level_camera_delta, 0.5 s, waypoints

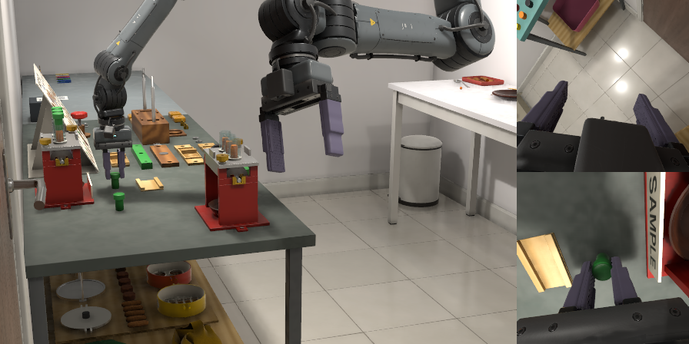R -382 552 1968, 0 100 0, -96 0 -29, 25. L 61 264 1030, 9 88 -46, -72 37 58, 94. Base. Camera 593, 0 27 96, 100 0 0

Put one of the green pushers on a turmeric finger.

R567448450500483501475 L500500500 B500500500
